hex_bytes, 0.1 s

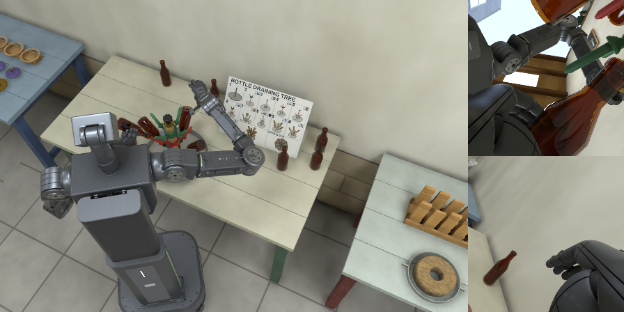R -198 1428 1255, -22 87 45, -36 -50 79, 81, tips 13 -10 103, 18 89 104, 3 90 105, -10 90 103, -23 88 85. L -459 1433 1071, 50 -59 64, -64 25 73, 42, tips 13 -10 104, 17 -65 105, 3 -65 105, -10 -67 102, -23 -64 92. Base. Camera 1727, -1 84 54, 100 1 0

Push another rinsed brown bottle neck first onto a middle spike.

80080080080080080000080080080080080080080080080080080080080080080081E7FE800808803806A90800800800800800800800800800800800800800800800800800800
